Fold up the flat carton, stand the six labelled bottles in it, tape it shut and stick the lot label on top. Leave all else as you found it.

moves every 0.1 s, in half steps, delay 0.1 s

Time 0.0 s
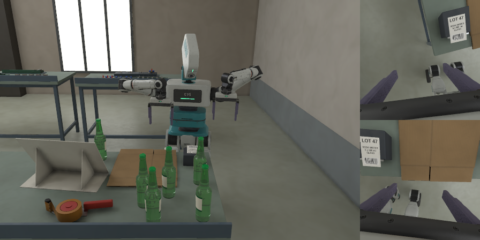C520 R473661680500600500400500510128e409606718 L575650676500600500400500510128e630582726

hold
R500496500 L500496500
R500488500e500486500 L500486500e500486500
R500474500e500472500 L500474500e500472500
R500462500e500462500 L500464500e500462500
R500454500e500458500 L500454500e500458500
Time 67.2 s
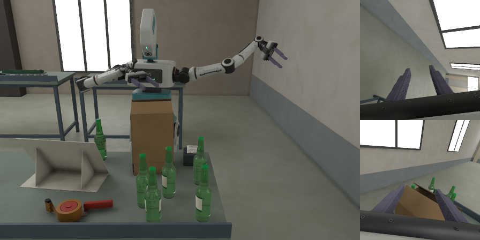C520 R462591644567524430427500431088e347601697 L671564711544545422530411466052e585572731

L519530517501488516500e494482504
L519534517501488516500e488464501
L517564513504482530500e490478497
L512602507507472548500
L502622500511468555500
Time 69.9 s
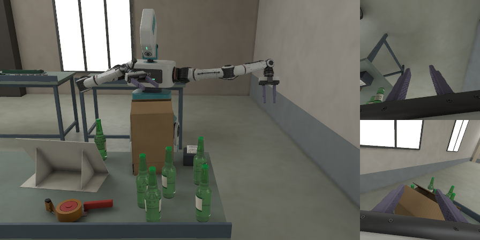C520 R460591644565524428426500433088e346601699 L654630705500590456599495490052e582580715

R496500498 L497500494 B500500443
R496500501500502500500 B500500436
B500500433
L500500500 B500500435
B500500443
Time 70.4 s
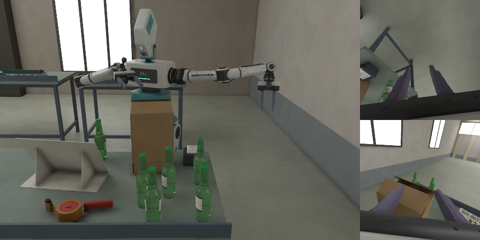C520 R434591646548525415413500451088e335601724 L636630662491590457595495468052e568580687

B500500454
R502500499 B500500468
L503500503 B500500484
R504500498 B501500493
L504500503 B505500490
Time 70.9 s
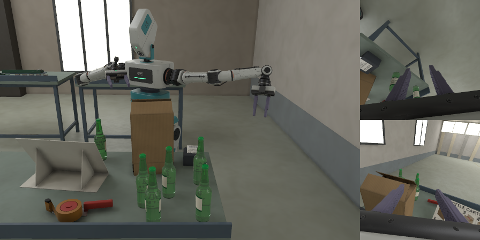C520 R416591650534524409406500465088e330601743 L618629635485590459589494454052e555580670

B509500480
L496498497 B513500468
L495500496 B517499458
R498500501 L496500497 B521499450
B524499443
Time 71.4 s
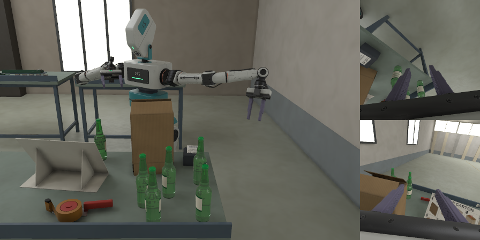C520 R400591649523524406403500476088e324601752 L599630612480590461583495445052e537580651

R497500499 B526499436
L499500498 B528498431
B530498427
B531497423
B532497421
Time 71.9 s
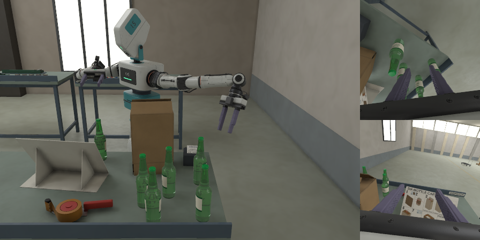C520 R362590655498524403400500502088e316601775 L545630567470590468566495425052e494580620

R499500502 L499498502 B532498422
B532498423
B531498425
B529498429
B527498434
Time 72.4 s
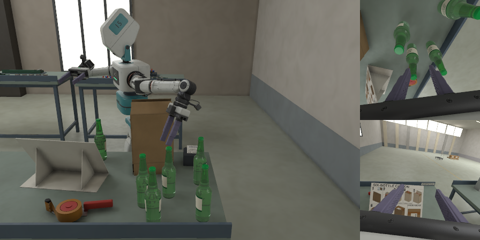C520 R323591673470525408405500531088e314601801 L472630535462590478541495409052e439580601

B524498441
L504500501 B521499448
B518500456
R502500499 B514500465
L502500499 B510500475
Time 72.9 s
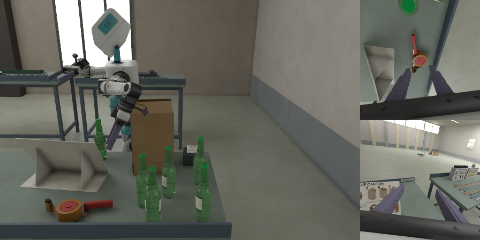C520 R301591690453524415412500548088e316601816 L422630527459590485523495403052e407580598

B506500485
R502498498 L506500501
hold
hold
hold
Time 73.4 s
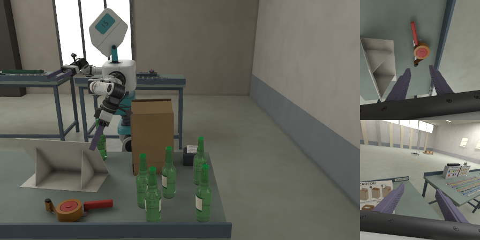C520 R296591695449524418415500553088e317601820 L409630526458590487518495402052e398580598

hold
R500502500 L500502500
R500510500e500510500 L500510500e500510500
R500526500e500526500 L500524500e500526500
R500540500e500540500 L500540500e500538500
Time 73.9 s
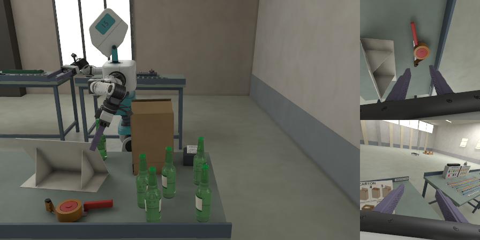C520 R297592695449524418415500553088e317602820 L409631526458590487518495402052e398581598

R500550500e502548500 L500550500e498544500
R500550500e502548502 L500550500e496544499
R500540500e500538500 L500540500e498538500
R500536500e500536500 L500536500e500536500
R500534500e500534500 L500534500e500534500
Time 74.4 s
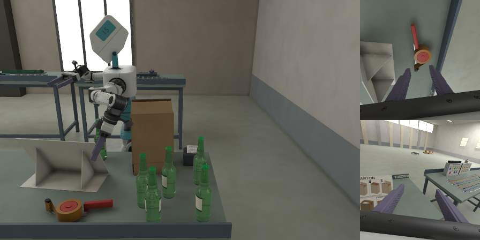C520 R296605695449524418415500553088e318616820 L409644526458590487518494402052e397594597

R500532500e500534500 L500532500e500532500
R500532500e500532500 L500532500e500532500
R500526500e498528500 L500528500e502532500
R500514500e498518498 L500514500e504524501
hold
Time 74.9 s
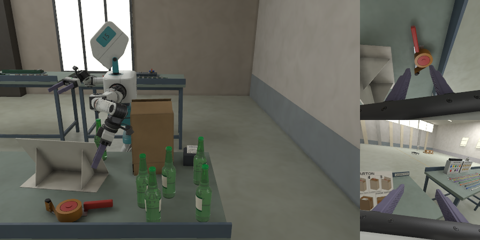C520 R296613695449524418415500553088e317623820 L409652526458590487518495402052e398601598

hold
hold
hold
L500528500
L502558500
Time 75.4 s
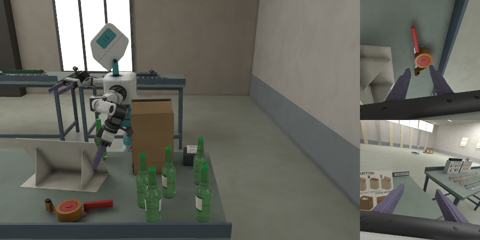C520 R296613695449524418415500553088e317623820 L409652526458590487518495402052e398602598

L504588501
L505610503
L502622502
L496618501500502500500
L486592497
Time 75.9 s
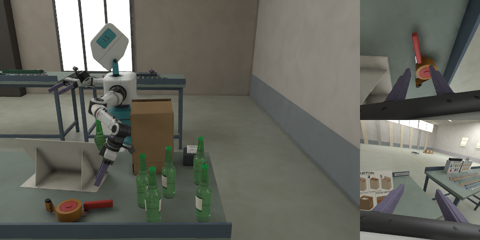C520 R296613695449525418415500553088e317623820 L409677526458590487518495402052e397608597

L484562497
L488530497500500498500
L496510499
hold
hold
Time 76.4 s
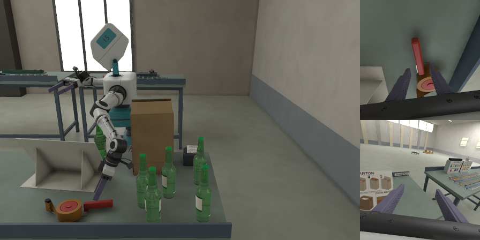C520 R296613695449524418415500553088e317623820 L407692526458590488517494402052e399611597

L497512497
L489526496
L481546494
L475558495
L477550493
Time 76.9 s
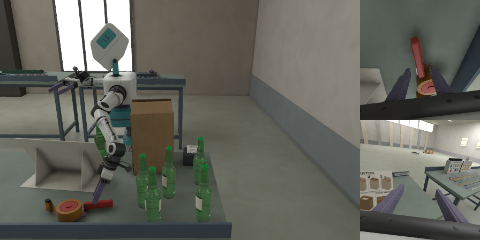C520 R296613695449524418415500553088e317623820 L404698525458590488517495402052e401613597

L483536494
L491524496
L495516497
L497508497
hold
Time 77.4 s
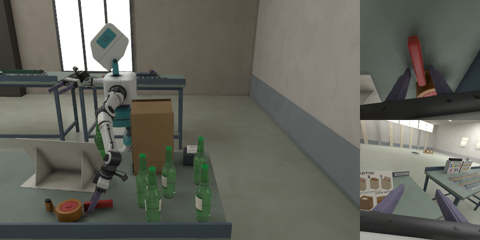C520 R296613695449524418415500553088e317623820 L400708524458590488517495402052e406616597

hold
hold
L500500502500500500460
L500500502500500500460
L500498500500500500460
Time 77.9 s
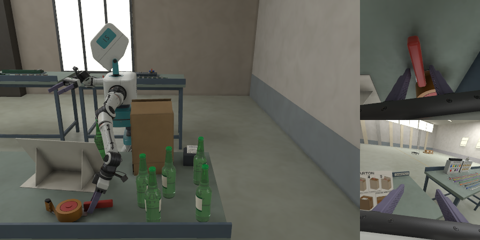C520 R296613695449524418415500553088e317623820 L400708524458590488517494402052e406616597

hold
L498500500500500500462
L498502498500500500500
L500502498
L500502498
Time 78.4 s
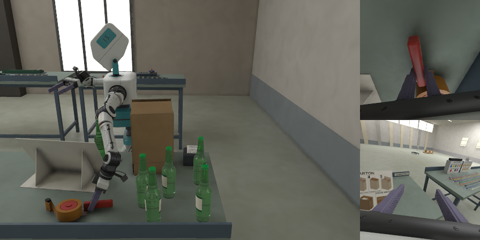C520 R297613695449524418415500553088e317623820 L400708524458590489517495402022e406616597

L500496498
L500486498
Re500500502 L498470500e482484498
L496454501
L498450500
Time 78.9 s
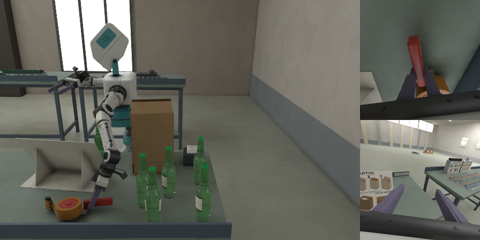C520 R296613695449524418415500553088e317623820 L400702524459590488517495402022e402613596

L500460498
L500476500
hold
hold
hold
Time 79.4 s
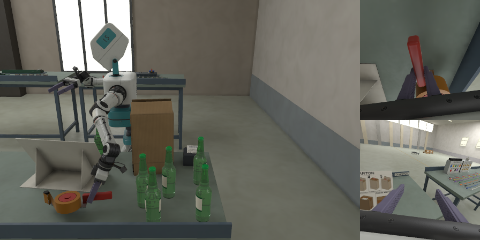C520 R296613695449525418415500553088e317623820 L400697524459590488517495402022e399611597

L500498498499500504500
L500496500
R500490502e500490500 L500488500497500503500e500490500
R500476502e500476500 L498472500e500474500
R500460502e500462500 L500458500e500464500
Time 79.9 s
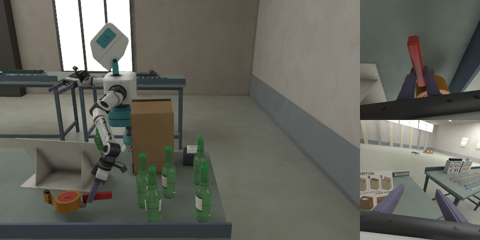C520 R296611695449524418415500553088e317623820 L400695524458590488517495402022e399611597

R500450500e498454498 L500448500e500456500
R500454500e498456498 L500450500e500456500
R500462500e500462500 L500456502e500462500
R500462500e500462500 L500458500e502462500
R502462500e500462500 L498460500e502462500
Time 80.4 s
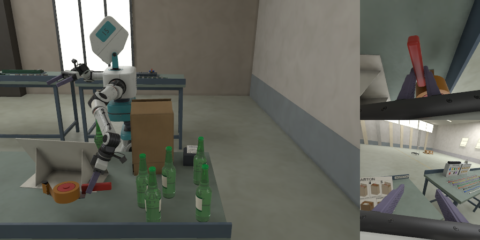C520 R296598695449524418415500553088e317609819 L400682524458590488517495402022e398597597

R502464502e500464500 L500462500e502464500
R500470502e500468500 L500466500e502468498
R500474502e502472502 L500472500e504472499
R500484500e502480502 L498482500e508476500
hold
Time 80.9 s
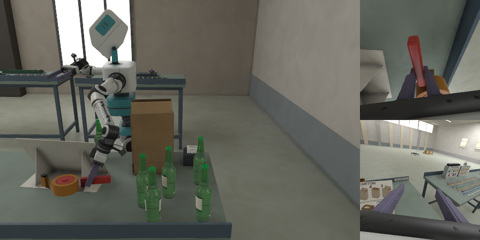C520 R296590695449524418415500553088e317602819 L400674524458590488517495402022e398590597

L500496500499500504500
hold
hold
hold
hold
Le506496499
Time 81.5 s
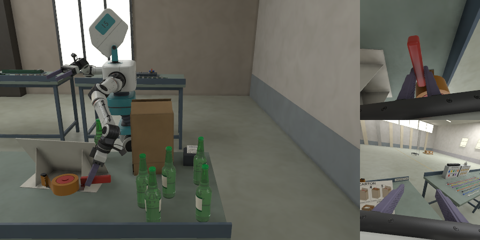C520 R296591695449525418415500553088e317601820 L400674524458590488517495402022e399589597

hold
R500500500 L500496498e510490502
R484506480500514500500 L504478491496498501500e498488502
R466512456500530498500 L508454479489496502500e488486499
R459518442500538498500 L527430467485494503500e491486502
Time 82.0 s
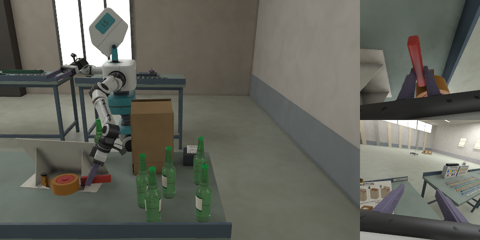C520 R295591693445524420417500556088e316601816 L400672523458590487518494402022e400587597

R459518442500538502500 L550408459480492506500e512482501
R475514464498526502500 L560394460478496510500
R490506490 L561392464475500511500
L547392471473506511500
L530392476473508511500
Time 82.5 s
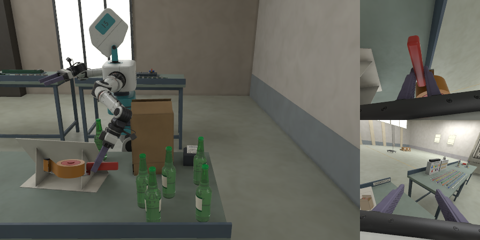C520 R287595682427524436434500575088e313602793 L413648513454583470522478405022e404584597

L515398479475510511500
L503406486477512511500
L496410491477512511500
L487408495477514511500
L478408499479516512500
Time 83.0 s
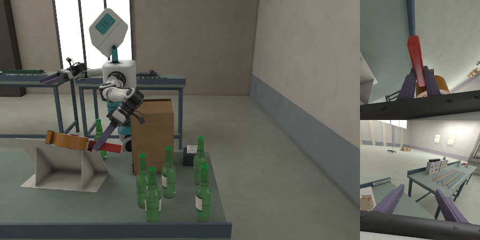C520 R287595682427524436434500575088e313602793 L416619508442569458514457411022e415588597

L471406504479516512500
L461394510474518515500
L452382516472520517500
L442378522472522517500
L436382529472522517500
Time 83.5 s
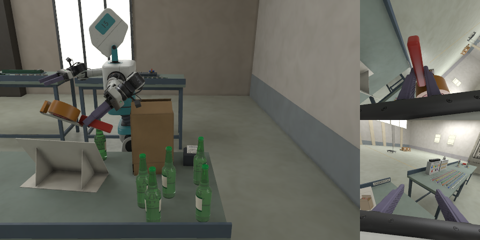C520 R287595682427524436434500575088e313602793 L408595511429555456506442419022e419589598

L433386535474522517500
L430390540474522515500
L429394546475520513500
L426398550474520515500
L425404554477520513500
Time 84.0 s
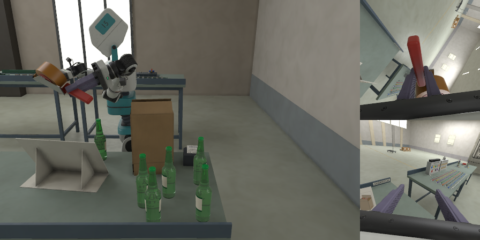C520 R287595682427524436434500575088e313602793 L389565521416536461498424435022e415587597

L426406558477520513500
R502498500 L425410562477518511500e489500496
L423412563477518511500e502504498
L424418568477518511500e495500497
L425422572479518514500e482496496
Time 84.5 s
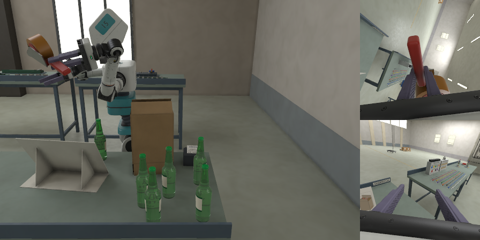C520 R287595682427524436434500575088e313602793 L366538539406519472495410456022e409587597

L425426576479516512500e482496496
L424428578478516510500e486492499
L428430581478516510500e471486500
L429434583478514510500
L426438587478514510500
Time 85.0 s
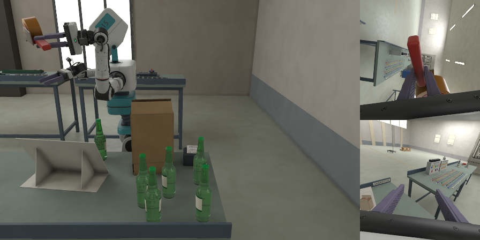C520 R287595682427524436434500575088e313602793 L347521559402508483496403475022e405586597

L426444589478514508500
L429446591478512508500
L431450596476512507500
L430456598476512505500
L432460600476510505500
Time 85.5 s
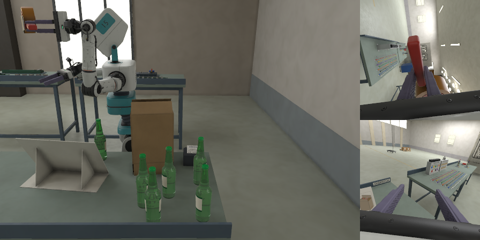C520 R287595682427524436434500575088e313602793 L328507584400500494500400499022e389581599

L435466603476510505500
L437470605477510503500
L437474605477510503500
L440480608475508503500e454476525
L442486610473508500500e457472528
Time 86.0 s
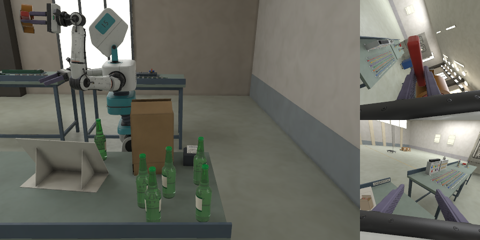C520 R287595682427524436434500575088e313602793 L309498613400498503503403523022e373575604

L444488611475506501500
L445494613476506499500
L449500614474506497500
L453506615472504496500
L455512613472504496500
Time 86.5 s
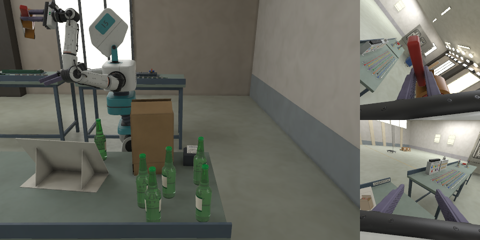C520 R287595682427524436434500575088e313602793 L293497647400502509502414551022e358565617

L457516614472504496500
L459520614473502494500e466466552
L464530613471500492500e470464555
L470538612471500490500e469468559
L474544611471500490500e470470563
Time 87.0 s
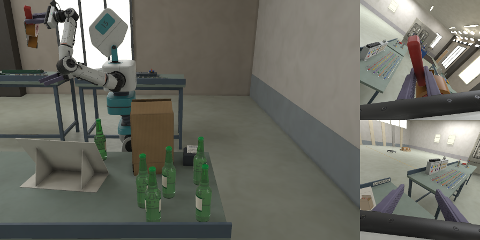C520 R287595682427524436434500575088e313602793 L282503676401511507498431572022e350557629

L477550608470500487500
L481556606470500487500
L486562603470500486500
L491572598469498483500
L499580592467498483500e484484574
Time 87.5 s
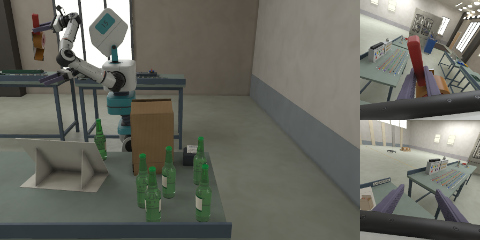C520 R287595682427524436434500575088e313602793 L276520709404527500488460591022e342549653

L506590585467500483500e500476559
L512596576467502481500e512468548
L512584558473502482500e516470540
L510562539481502486500e512478531
L508536522490502492500e504490517
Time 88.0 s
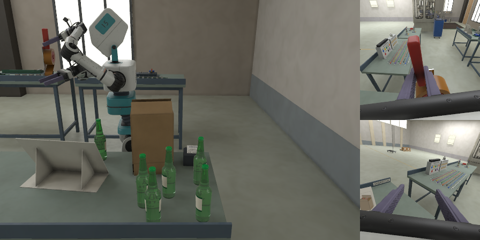C520 R287595682427524436434500575088e313602793 L278542728409540489484490598022e343543665

L505512507e501498506
L502500500
hold
L500498500502500500500
hold
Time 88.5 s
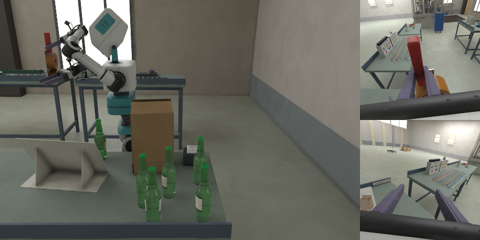C520 R287595682427524436434500575088e313602793 L279548731410543488484495599022e344542667

hold
hold
R502500500 L502496500500500498500
hold
hold
L500498500502500502500
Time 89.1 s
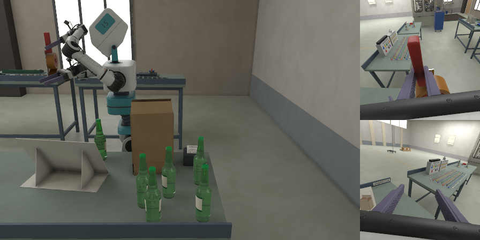C520 R287595682427524436434500575088e313602793 L279547731411544488484495599022e344542668

B500500501
B499500505
B499500511
B499500517
B499500524
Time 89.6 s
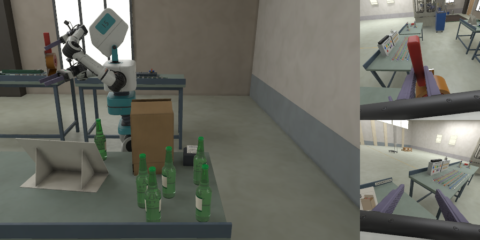C520 R289595679429524434432500573088e312602790 L279547727411543486481495598022e346542666

R500500498 L502500499 B498500531
L502498499 B497500537
B497500543
R503498499 B497500549
L501498498 B497500554
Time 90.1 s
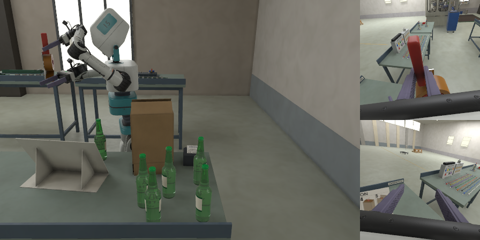C520 R299595663438524425423500564088e307602779 L283547710414543474469495595022e356542659

B496500558
L503498499 B496499563
B495499568
B495500572
R503500499 B495500574
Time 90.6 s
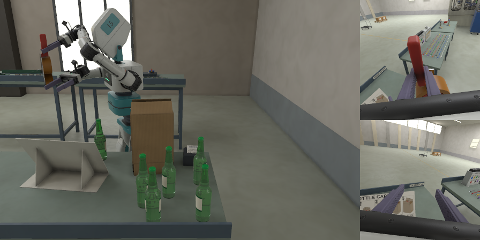C520 R324595637461524411409501541088e302602748 L297547677424543452445495583022e382542647

B495500577
B495500580
B495499581
B495499582
L501498502 B494500583
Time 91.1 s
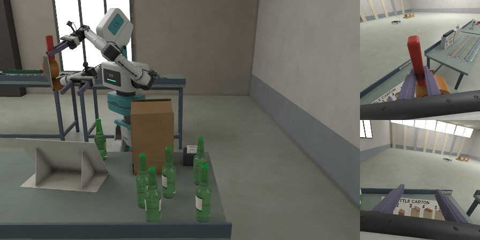C520 R357595618486524404401500514088e304602722 L319547649440543433424494565022e407542644

B494500583
B495499582
B495499581
B495500580
B495500578
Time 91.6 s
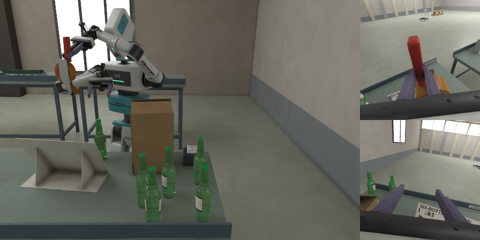C520 R399595609517524405402501483088e316602691 L354548626464543418408495538022e439542648

B495500575
B495500572
B496500568
B496499564
B496499559
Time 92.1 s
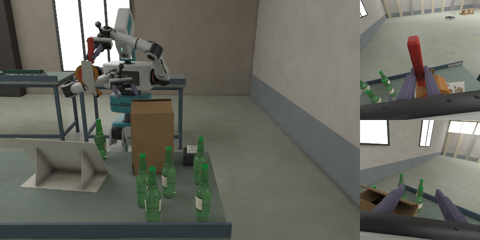C520 R438595611543524413410500456088e336602667 L389547616488543411401494511022e465542661

B496500554
B497500549
R500500500 L498498502 B497500544
B497500538
B498500532
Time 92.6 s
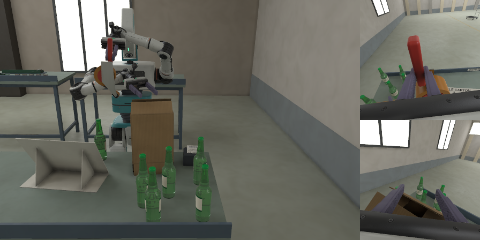C520 R463595620559524423420500440088e353602654 L414548615505543410401494491022e480542674

R498500500 B499500525
B499500519
R498500500 L498498500 B499500512
R498498502 B500500505
hold
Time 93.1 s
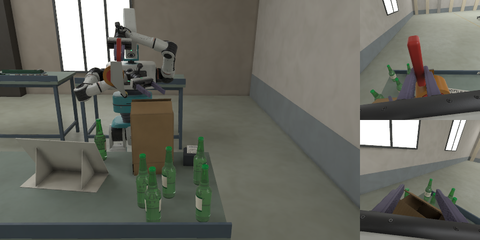C520 R472595624565524428425500434088e361602649 L424547616512543411401494484022e486542681

hold
hold
hold
R493508496
R487518493
